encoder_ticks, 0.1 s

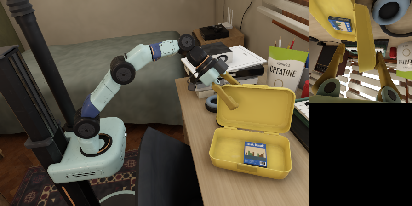R joints -11 38 51 -34 59 53, 547 -17 375, 60 -38 -71, 54 84 1, 79. Torso joints 511. Camera 337 -587 774, -6 83 -55, 99 -3 -15
1926,2480,2629,1662,2724,2647,79,511

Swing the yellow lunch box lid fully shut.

1963,2432,2686,1678,2701,2672,79,511
